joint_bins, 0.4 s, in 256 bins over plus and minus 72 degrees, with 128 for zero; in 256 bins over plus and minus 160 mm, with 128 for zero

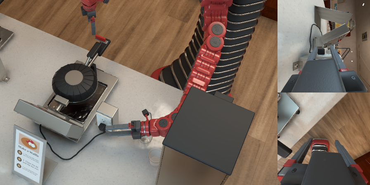R joints 39 33 -34 5 8 -38 33, 641 -50 979, 0 0 -100, -3 -100 0, 80. L joints 74 23 -12 3 71 -23 -3, 716 536 970, 92 -32 -21, 19 -8 98, 44. Torso joints 647. Camera 892 1288 2493, -20 -50 -84, -95 32 3

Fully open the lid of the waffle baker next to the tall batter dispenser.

128 128 128 128 128 128 128 255 130 127 126 129 125 128 130 141 128
